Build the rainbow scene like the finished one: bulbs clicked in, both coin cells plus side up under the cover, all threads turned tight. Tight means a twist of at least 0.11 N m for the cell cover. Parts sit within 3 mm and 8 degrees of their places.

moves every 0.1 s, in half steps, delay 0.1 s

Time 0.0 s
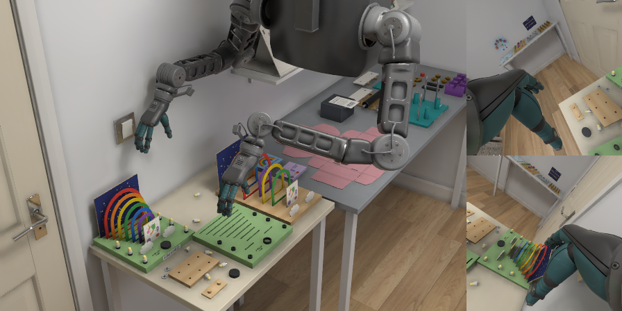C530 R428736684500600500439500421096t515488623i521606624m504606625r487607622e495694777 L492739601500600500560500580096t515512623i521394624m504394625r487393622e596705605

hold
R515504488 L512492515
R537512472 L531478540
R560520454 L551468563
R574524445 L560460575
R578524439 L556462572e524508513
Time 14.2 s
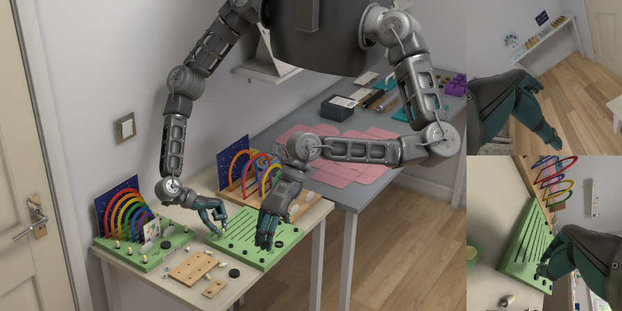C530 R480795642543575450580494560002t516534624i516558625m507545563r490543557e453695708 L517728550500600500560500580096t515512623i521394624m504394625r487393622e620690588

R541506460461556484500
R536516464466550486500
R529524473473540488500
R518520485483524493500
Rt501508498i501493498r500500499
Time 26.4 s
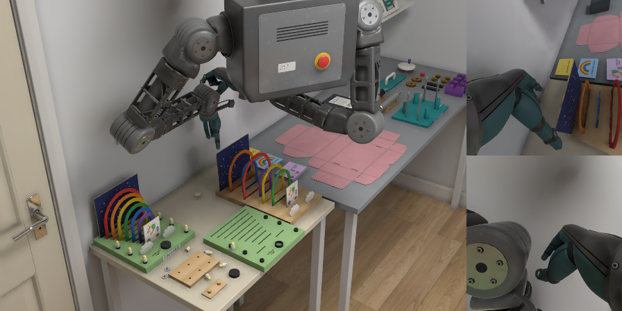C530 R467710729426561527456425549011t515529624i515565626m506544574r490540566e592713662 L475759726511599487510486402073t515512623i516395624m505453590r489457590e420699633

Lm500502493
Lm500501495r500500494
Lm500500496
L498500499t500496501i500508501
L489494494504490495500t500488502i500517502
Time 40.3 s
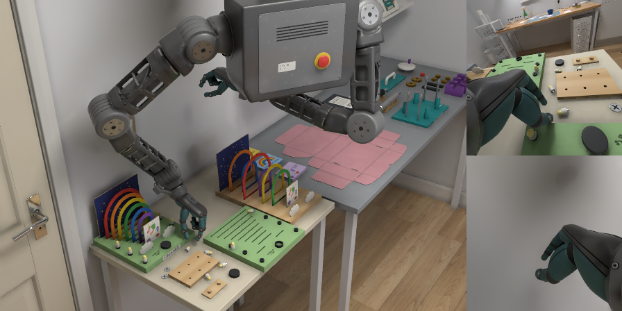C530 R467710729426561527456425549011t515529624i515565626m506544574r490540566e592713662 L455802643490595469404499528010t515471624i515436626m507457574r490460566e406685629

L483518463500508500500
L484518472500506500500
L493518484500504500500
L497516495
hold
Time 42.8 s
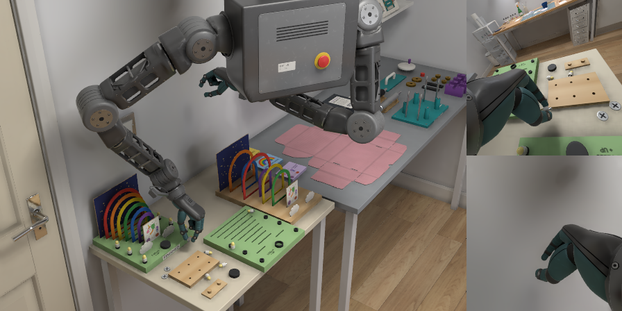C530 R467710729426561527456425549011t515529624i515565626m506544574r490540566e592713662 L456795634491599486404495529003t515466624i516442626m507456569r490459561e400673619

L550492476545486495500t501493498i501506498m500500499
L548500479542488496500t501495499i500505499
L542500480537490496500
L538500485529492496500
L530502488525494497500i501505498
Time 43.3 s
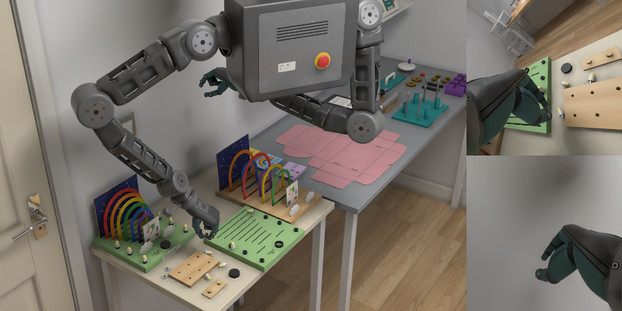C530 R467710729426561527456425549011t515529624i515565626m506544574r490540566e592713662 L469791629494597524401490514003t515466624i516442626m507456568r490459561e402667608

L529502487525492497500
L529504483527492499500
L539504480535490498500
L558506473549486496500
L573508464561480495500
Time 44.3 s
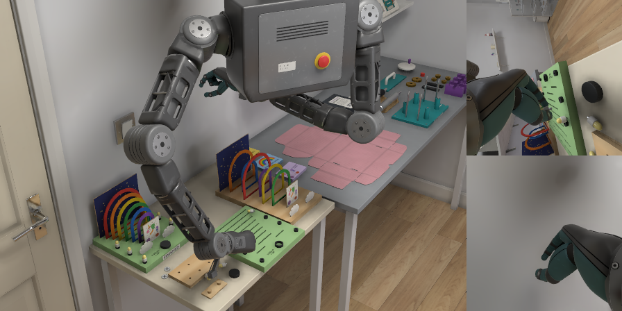C530 R467710729426561527456425549011t515529624i515565626m506544574r490540566e592713662 L495792619486552584401498484002t515466625i516442626m507456567r490458560e444682578

L528544491527492499500m500500497r500499498
L511534496516496500500m500499497r500499498
L504516498
Lt501492498i501508498
Lt501495499i501505499m500501501
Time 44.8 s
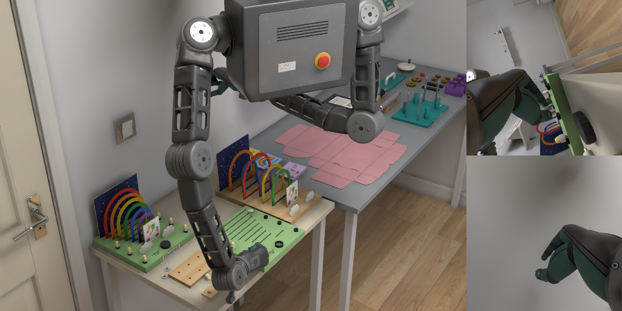C530 R467710730426561527456425549011t515529624i515565626m506544574r490540566e592713662 L503799618481533593402504479003t515466624i516442626m507455563r490457557e464698588

Lm500501503r500501502
Li501505498
Lm500500503r500501503
L498500499
hold
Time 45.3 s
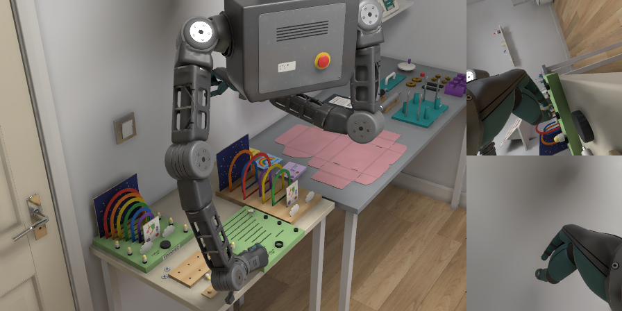C530 R467710729426561527456425549011t515529624i515565626m506544574r490540566e592713662 L502799617481533592402504479003t516466625i516442626m507456566r490458559e464698588

L498500499
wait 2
L497500500
L493500502
L489502504500498503500
L492502504
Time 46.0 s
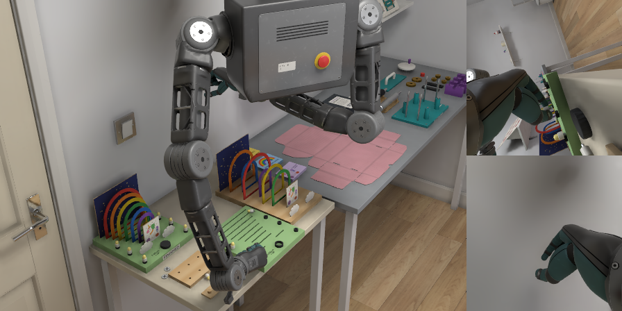C530 R467710729426561527456425549011t515529624i515565626m506544574r490540566e592713662 L501799617481533592402503479003t516466625i516442626m507456567r490458560e463697588

L499502502
L500502500
L500504500
hold
L500502500
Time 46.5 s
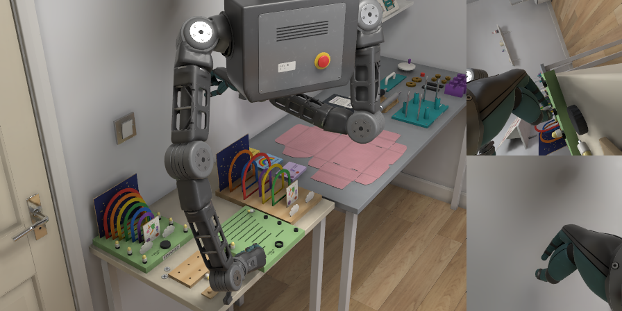C530 R467710729426561527456425549011t515529624i515565626m506544574r490540566e592713662 L500800618480533592403502478003t516466625i516442626m507456567r490458560e463698589

L500502500
hold
L500502500
hold
L500504500
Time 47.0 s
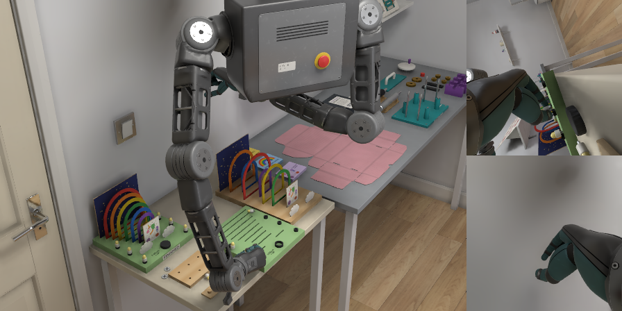C530 R467710729426561527456425549011t515529624i515565626m506544574r490540566e592713662 L500800618480533592403502478003t516466625i516442626m507456567r490458560e464698589

hold
L502504501
L500502500
hold
hold
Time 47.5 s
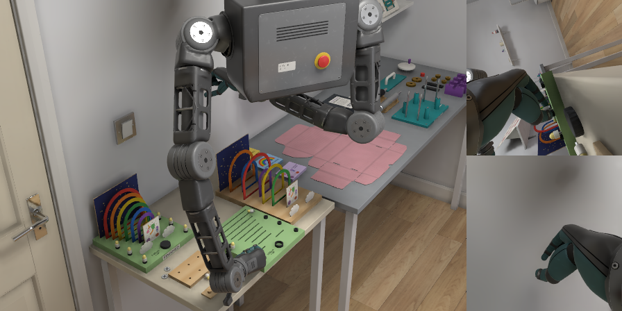C530 R467710729426561527456425549011t515529624i515565626m506544574r490540566e592713662 L500801618480533592403502478003t516466625i516442626m507456567r490458560e465699590

Lt500496499i500504499m500500501
Lt500499500i500501500
Lt500501500i500499500m500500499
Lt500503500i500497500m500500499
Lt500505500i499495500
Lt500505500i499494500m500501503r500501503
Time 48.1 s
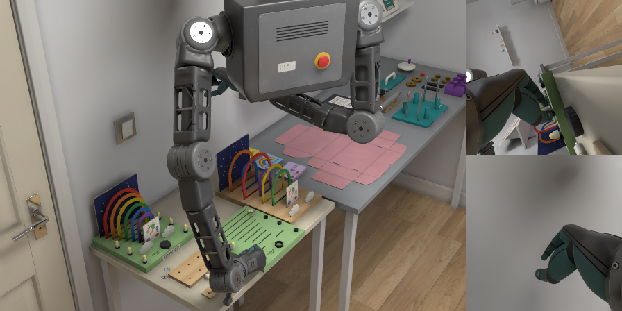C530 R467710729426561527456425549011t515529624i515565626m506544574r490540566e592713662 L500801618480533592403502478006t516468625i516440626m507456567r490458560e465699590

Lt500503500i500496500m499501505r500501504
Lm499500505r500501505
Lt500499500m500501503
Lm500500502
L500496500m500500502
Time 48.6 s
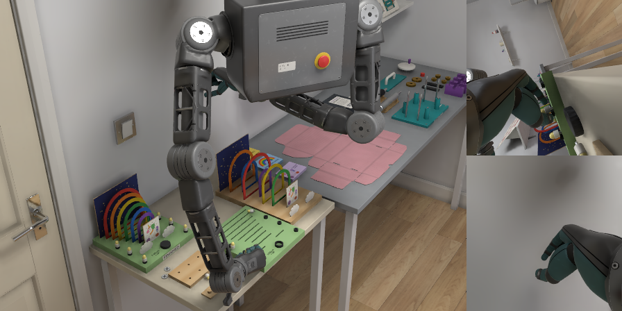C530 R467710729426561527456425549011t515529624i515565626m506544574r490540566e592713662 L500801618480533592403502478011t515472625i516435626m506457572r490459565e465699590

L500480500
L498464499
L500468497
hold
hold
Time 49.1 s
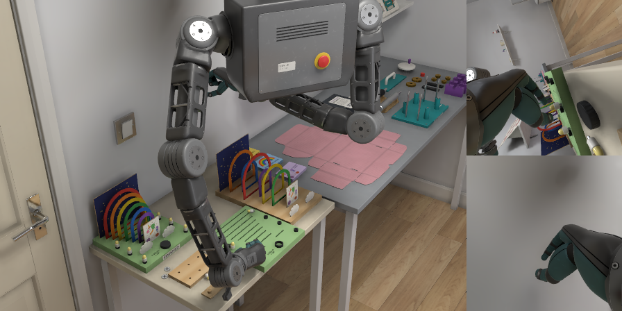C530 R467710729426561527456425549011t515529624i515565626m506544574r490540566e592713662 L500796618480533592403502478011t515471625i516435626m506457574r490459565e460694585

hold
hold
L489490504490516512500t500493500i500506500
L478478508480530522500
L464476509472540531500t499493499i500507499
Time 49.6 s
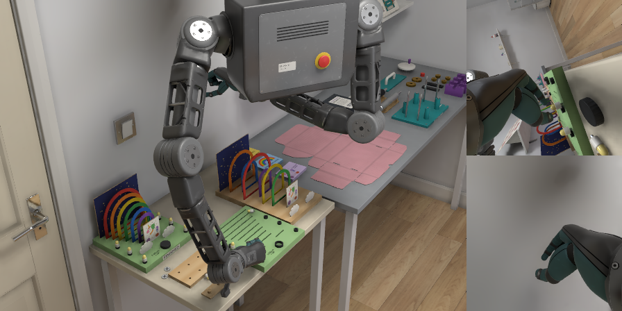C530 R468710730426561527456425549011t515529624i515565626m506544574r490540566e592713662 L500795619484536592401496484006t515468625i516437626m506457574r490459565e457692583

L465484515469546534500t500495499i501505499
L462492518467550535500t500492497i501508497m500500498r500500498
L459494518465552534500t500498499i500502499m500499500r500501500
L461496520465554534500t500496499i500504499m500500498r500500499
L462496521465554534500t501496499i501504499m500500497r500500497
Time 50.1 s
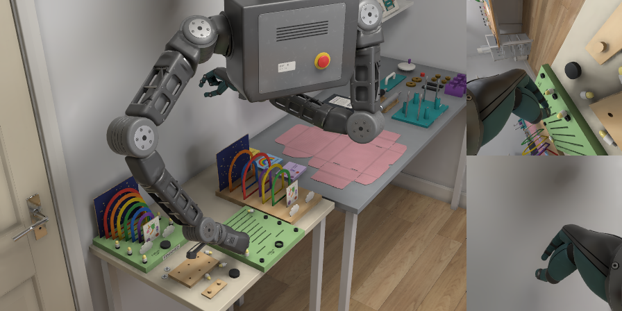C530 R467710729426561527456425549011t515529624i515565626m506544574r490540566e592713662 L491792622507559580410469530000t515460623i516445624m506456573r490460565e431675580

L462496521466550532500r500500497
L462496518468546530500t501496499i501504499m500500497r500500497e419502594
L462498515469546529500t499504501i499496501m500501503r500500504e442506581
L466496514465550528500e465514569
L466496519463552529500i499497501
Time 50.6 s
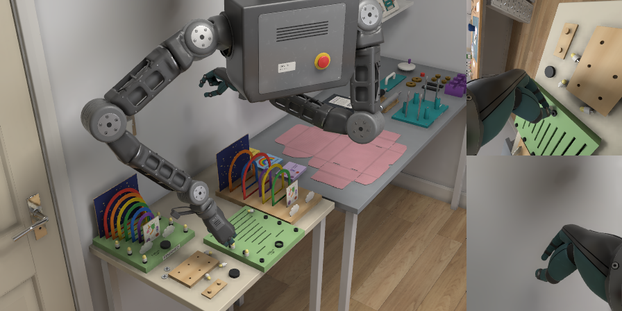C530 R467710729426561528456425549011t515529624i515565626m506544574r490540566e592713662 L481792626517582555443463573000t515460623i517445624m506457572r490460564e409673600

L467498522460552530500m500499502
L468502523460552530500
L468508523460554530500
L471520523462552528500
L479536519466544526500
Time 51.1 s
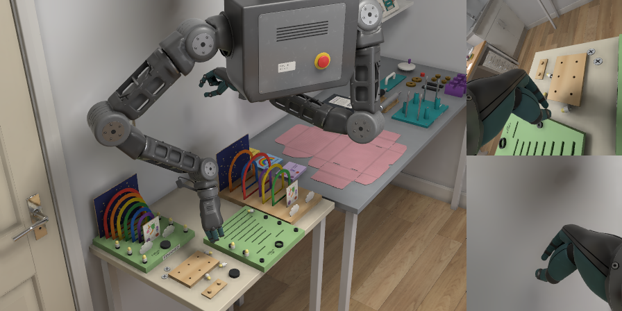C530 R467710729426561528456425549011t515529624i515565626m506544574r490540566e592713662 L472793630510598517491484598000t515463624i516443625m506456575r490460566e409683614

L489544514472534521500
L497530507484520513500
hold
hold
hold
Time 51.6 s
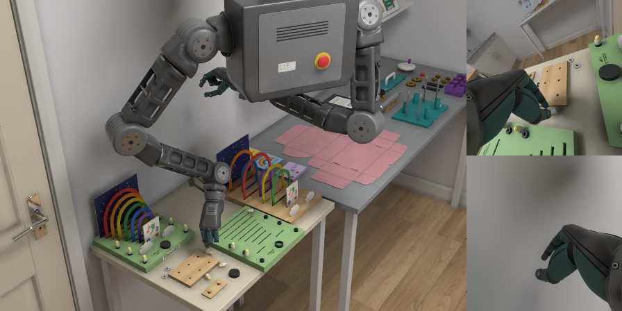C530 R467710729426561527456425549011t515529624i515565626m506544574r490540566e592713662 L469800632499600500513500599000t515463624i516443625m506456575r490460566e417695623

L502502501
hold
L502506501501500514500
L502512501505500532500
L506518499506500543500
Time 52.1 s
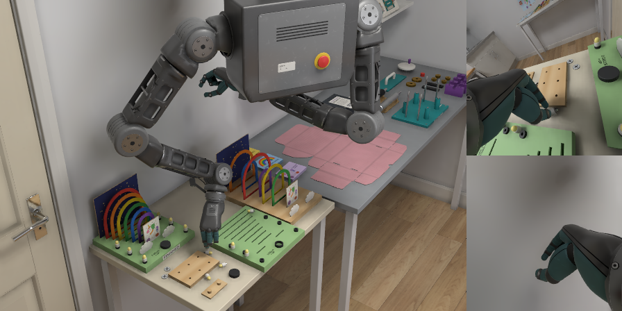C530 R467710729426561527456425549011t515529624i515565626m506544574r490540566e592713662 L469801632493600501513500599000t515463624i516443625m506456575r490460566e418696623

L503520500506500546500
L500520500505500535500
L500520500503500518500
L498514499
hold
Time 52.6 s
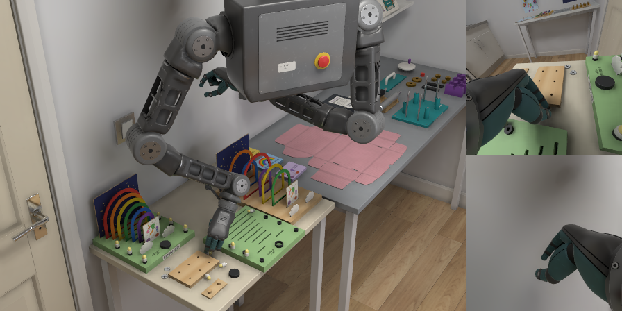C530 R467710729426561527456425549011t515529624i515565626m506544574r490540566e592713662 L468805632465594504513500599000t515463624i516443625m506456575r490460566e430705626

hold
L494504508
L489506514i500499501
L484506520
L482504522
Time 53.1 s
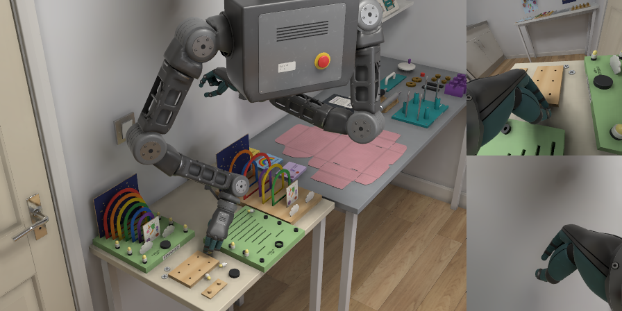C530 R467710729426561527456425549011t515529624i515565626m506544574r490540566e592713662 L467805633465594504513500599000t515463624i516442626m506456575r490460566e430705627

L483506525
L484502520
L485500516
L486498517
L485500519
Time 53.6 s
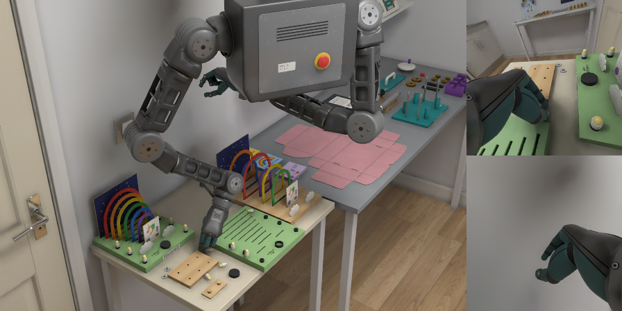C530 R467710729426561527456425549011t515529624i515565626m506544574r490540566e592713662 L463806638466594505513500599000t515463624i516442626m506456575r490460566e428704629

L483500517i500501499
L483500517
L486498514
L490488512
L492476509
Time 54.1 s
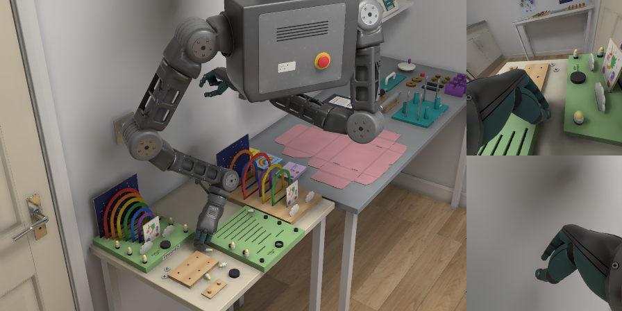C530 R467710729426561527456425549011t515529624i515565626m506544574r490540566e592713662 L459806642466594505513500599000t515463624i516444625m506456575r490460566e426703630

L496464505
L499458502
L500470500
hold
hold
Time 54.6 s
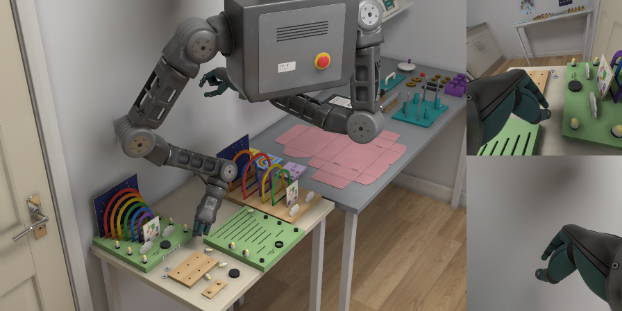C530 R467710729426561527456425549011t515529624i515565626m506544574r490540566e592713662 L458798643466594505513500599000t515463624i516444625m506456575r490460566e422700629

hold
hold
hold
L502500501
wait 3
L522516502502500520500t500507500i499493500
L539528506504500537500t500510500i499490500
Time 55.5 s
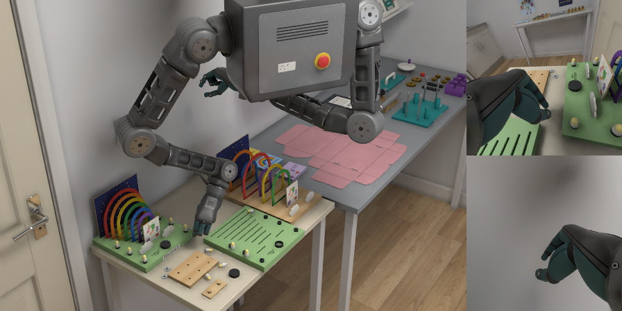C530 R467710729426561527456425549011t515529624i515565626m506544574r490540566e592713662 L458798643466594505513500599000t515463624i516444625m506456575r490460566e422701629

L542524506503500528500
hold
L496500499500500503500
hold
L503498503501496498500t501499500
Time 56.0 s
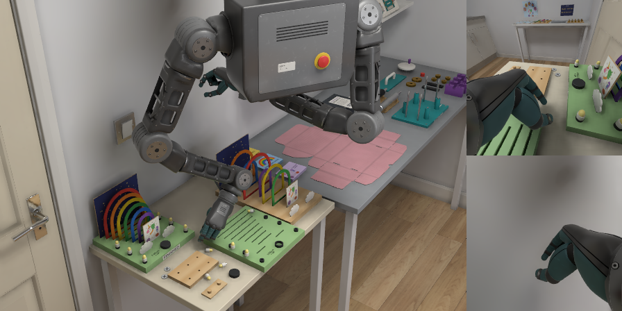C530 R467710729426561527456425549011t515529624i515565626m506544574r490540566e592713662 L463802644450586506513500599012t515472624i515434625m506456575r490460566e433708633

L504486511507472498500t501495499i501503499m500500499r500500499
L508476522515446497500t500498500i500502500r500501500
L513480531519430495500t500498500i500502500r500500499
L516490534519426495500t500495499i500505499m500500497r500500497
L518498538518424494500t500502500i500498500m500500501r500500501
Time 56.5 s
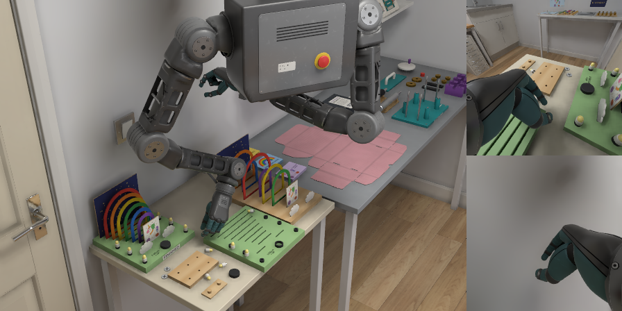C530 R467710729426561527456425549011t515529624i515565626m506544574r490540566e592713662 L465798647451587498481491598009t515470624i516436625m506456574r490460566e430706630

L517500537519426495500t500498500i500502500m500501500r500500501
L515500535521426494500t499504501i499496501m500500502r500500502e493490464
L516498534521426494500t500498500i500502500m499500500r500500499
L516500534519426495500t500502501i500499501m500500501r500500501
L515500535519426495500
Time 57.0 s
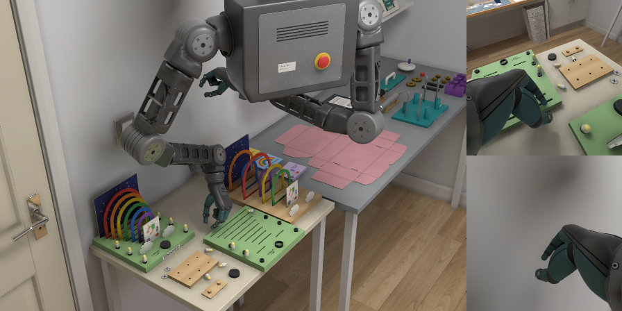C530 R467710729426561527456425549011t515529624i515565626m506544574r490540566e592713662 L470798656462591484424479562008t515469624i515436625m506456574r490460566e428703622

L516500534518426494500i499499500r500500501
L514498534518426494500t500501500
L514500534515426491500
L515500533510426490500
L515500533507424488500e525494456
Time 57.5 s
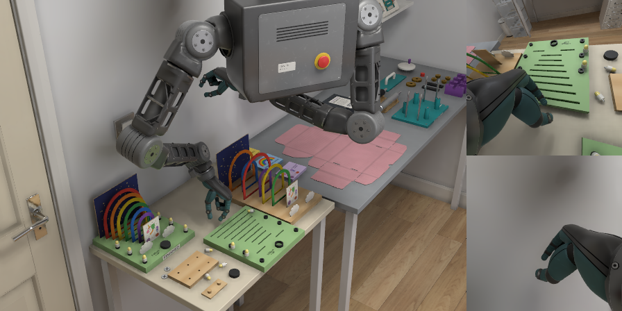C530 R467710729426561527456425549011t515529624i515565626m506544574r490540566e592713662 L474798665480595478402479499010t515471625i515436625m507457575r490460566e428699612

L515500533506424487500e534496455
L513500531503426484500e537498458
L512500533501426486500
L514500534501424486500
L514500530501424486500
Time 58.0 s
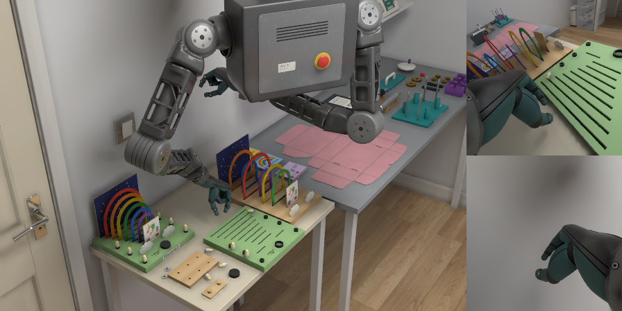C530 R467710729426561527456425549011t515529624i515565626m506544574r490540566e592713662 L479798673507597476423490437010t515471624i515436625m507457575r490460566e436699601

L514502530503426484500
L514502527503430487500e580502465
L509500518502454491500e561502475
hold
hold
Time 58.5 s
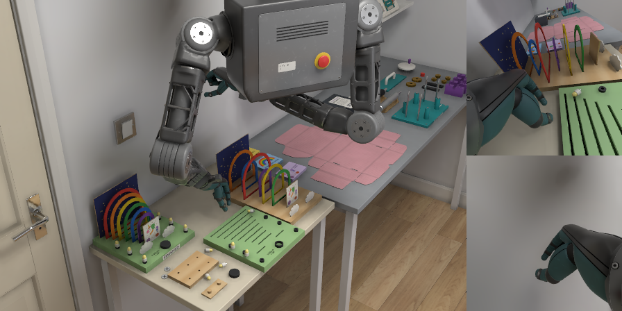C530 R467710729426561527456425549011t515529624i515565626m506544574r490540566e592713662 L483798680530595489472498404010t515471624i515436625m507457575r490460567e452699593

L500500500
hold
hold
L506500512499470494500
L512502523502442488500
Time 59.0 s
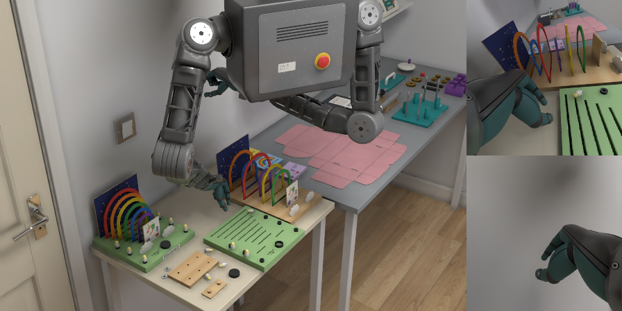C530 R467710729426561527456425549011t515529624i515565626m506544574r490540566e592713662 L483798680530595490472498404010t515471624i515436625m507457575r490460566e453699592

L519514521501430486500
L512524517500436487500e591502499
L507518511499458492500e552502503
Le517500501
hold
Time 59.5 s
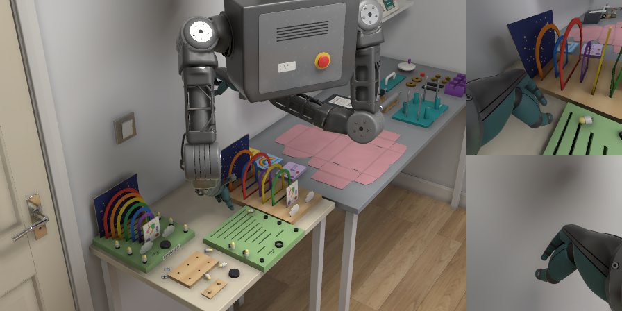C530 R467710729426561527456425549011t515529624i515565626m506544574r490540566e592713662 L486801686540591507521499402010t515471624i515436625m507457575r490460567e472700591

L499500502502500501500
hold
L500500500
L503496500500502500500t500502500i500498500
L511476493500506500500e491490485
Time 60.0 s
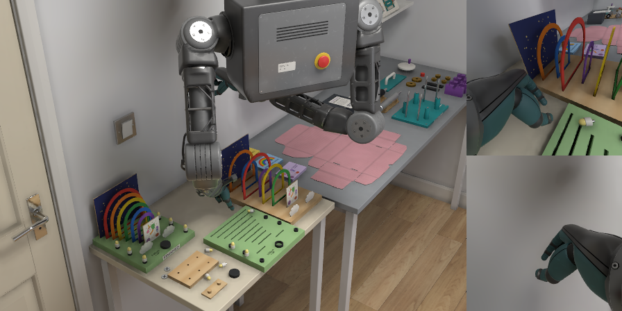C530 R467710729426561527456425549011t515529624i515565626m506544574r490540566e592713662 L486801686539592508522499402010t515471624i515436625m507457575r490460566e473700590

L523458485500514500500e486480473
L545462470500526500500
L566484460500534500500
L559508463500532500500
L540520473500522500500
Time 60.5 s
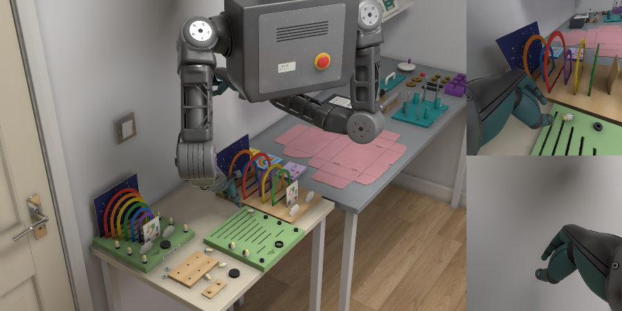C530 R467710729426561527456425549011t515529624i515565626m506544574r490540566e592713662 L495795680540592502506499400013t515473624i515434625m507457575r490460567e468696586

L517516488500512500500
L508506496
hold
hold
L511510506499498489500
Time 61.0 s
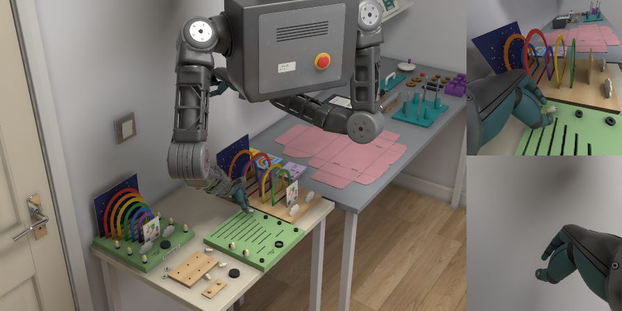C530 R467710729426561527456425549011t515529624i515565626m506544574r490540566e592713662 L500798677540592498495500400013t515473624i515434625m507457575r490460567e464697587

L520520511499498479500
L515524510499498482500
L507520503499498492500
hold
L502504501
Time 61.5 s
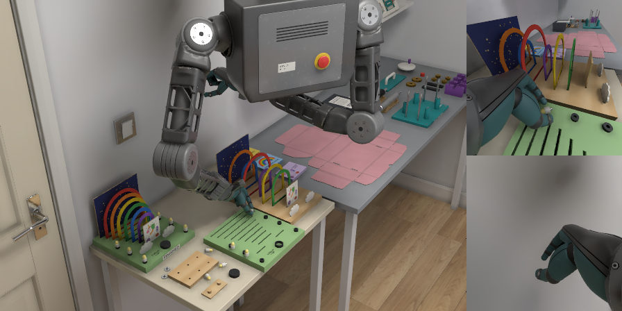C530 R467710729426561527456425549011t515529624i515565626m506544574r490540566e592713662 L503802678549587498497499400013t515473624i515434625m507457575r490460567e454700594

L499500502
hold
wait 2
Lt500494500i500504500
hold
Lt500494500i500504500
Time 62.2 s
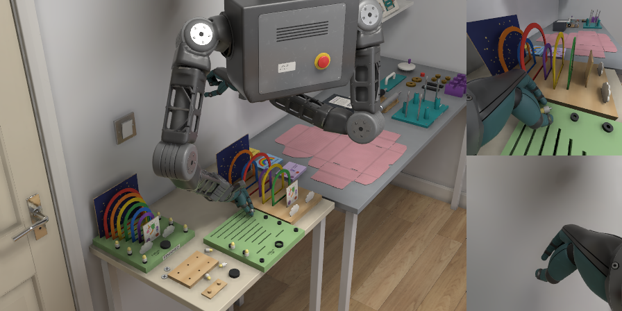C530 R467710729426561527456425549011t515529624i515565626m506544574r490540566e592713662 L504802678550587498497499400011t515472625i515435625m507457575r490460567e454701594

Lt500495500i500505500
Lt500495500
Lt500494500i501505500
Lt500496499i501503499
Lt500492497i501507498m500500498r500500498
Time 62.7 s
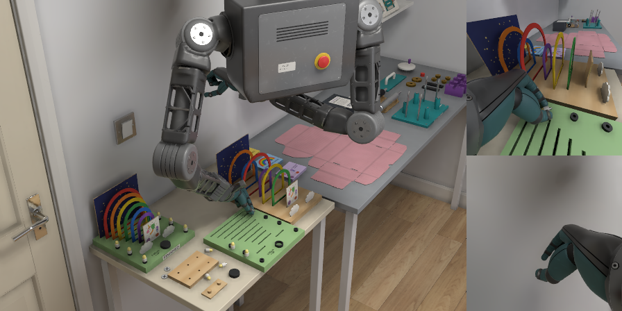C530 R467710729426561527456425549011t515529624i515565626m506544574r490540566e592713662 L504802678550587498497499400003t515466625i516440626m507457575r490460567e454701594

Li501507497m500500497r500500497
Lt500495498i500504499m500500497r500500497
L500492500502502501500m500500497r500500497
L501478498506506502500m500500497r500500497
L505470497517516508500t500496499m500500497r500499498
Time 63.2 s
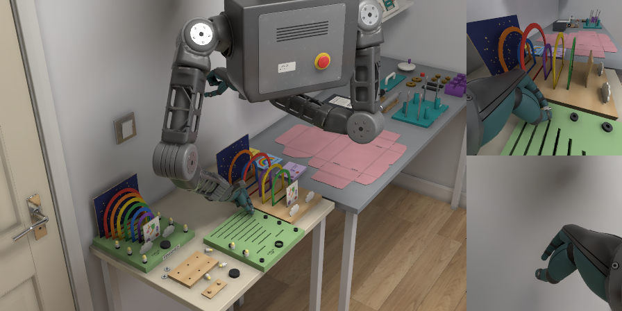C530 R467710729426561527456425549011t515529624i515565626m506544574r490540566e592713662 L504802678549587498496500400002t515465624i516440626m507456571r490460563e454700594

L511470493532530518500
L513478490544542525500
L513490484547546528500e381492576
L509498482548546526500e410496576
L517500483550546525500m500500499r500500499e443500564
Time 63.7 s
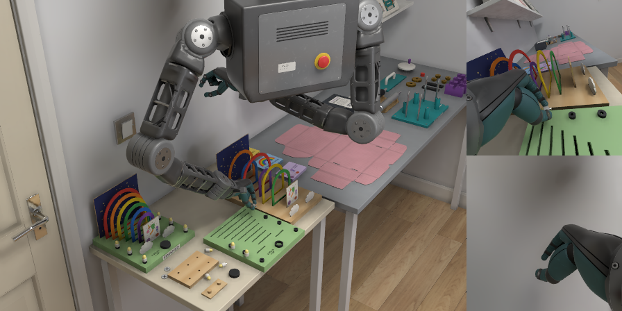C530 R467710729426561528456425549011t515529624i515565626m506544574r490540566e592713662 L505796677535593512467524409002t515465624i516441626m507456568r490459561e435698601

L515500484548546526500
L514500486548546526500
L515502484547548525500
L514504486548548526500
L514502486547546528500
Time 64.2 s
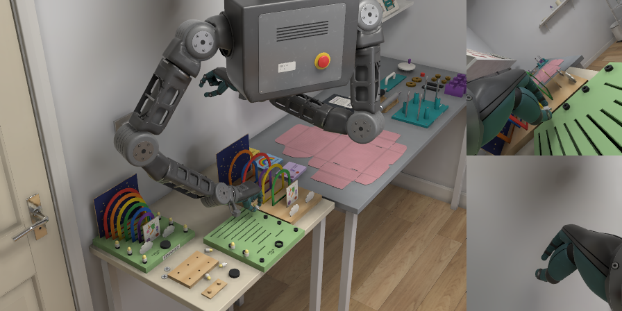C530 R467710729426561527456425549011t515529624i515565626m506544574r490540566e592713662 L509796674525588539428544447002t515465624i516441626m507456568r490459560e425698613

L515502484547546528500
L514502486548546526500
L513504487548546526500
L511504486545546527500t501494498i501506498
L510506488547546528500t501496499i501504499
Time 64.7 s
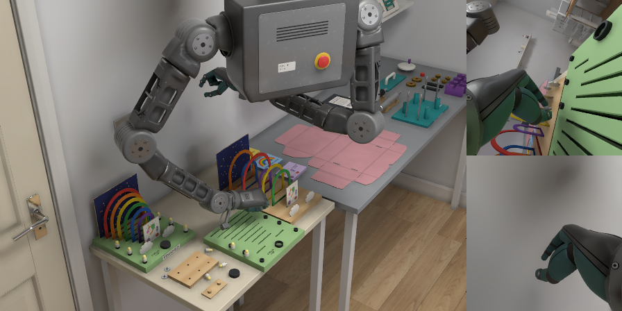C530 R467710729426561527456425549011t515529624i515565626m506544574r490540566e592713662 L513795671527572564407535500002t515465624i516441626m507456568r490459560e424699619

L509512489547546525500
L508520491545544524500
L505522494533532519500
L503512497515516510500i500504498
L501504498503504503500
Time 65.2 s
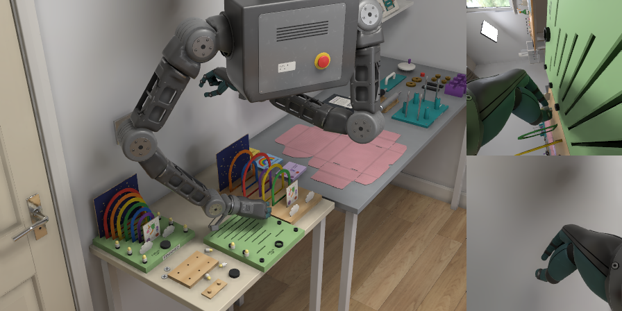C530 R467710729426561528456425549011t515529624i515565626m506544574r490540566e592713662 L515798669541551576410506544002t515465624i516441626m507456568r490459560e424701625

Le495500509
hold
hold
hold
L499502502502500501500
L500506503503500503500
